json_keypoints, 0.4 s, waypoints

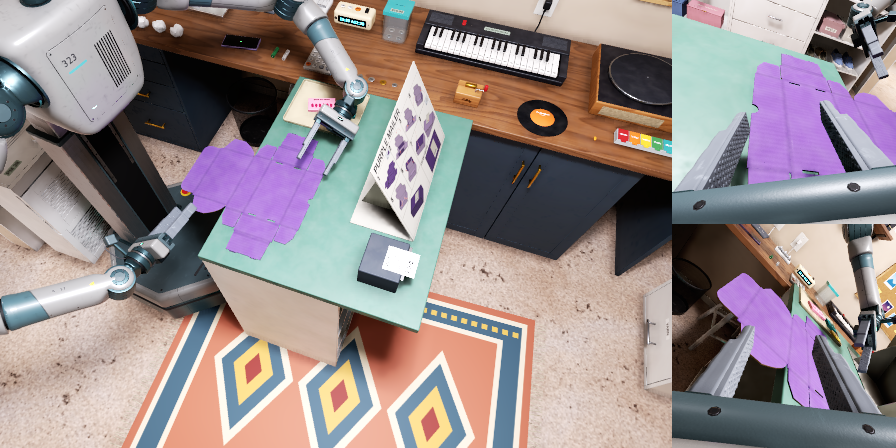R 335 -119 70, -3 99 -17, 78 13 62, 66. L 589 182 74, -10 -93 -36, -89 -8 46, 80. Base. Camera 982 -524 1101, -21 46 -86, 91 42 1
{"right": {"points": [338.6, -237.1, 90.1, 301.5, -124.3, 43.5, 368.4, -113.2, 96.9]}, "left": {"points": [601.8, 293.6, 117.0, 545.0, 178.3, 96.9, 634.0, 186.1, 51.0]}, "base": [0.0, 0.0, 0.000]}

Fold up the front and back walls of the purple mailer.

{"right": {"points": [294.9, -236.2, 3.7, 274.0, -114.3, -27.2, 334.9, -118.9, 33.8]}, "left": {"points": [601.8, 293.6, 117.0, 545.0, 178.4, 97.0, 634.0, 186.2, 51.2]}, "base": [0.0, 0.3, 0.000]}
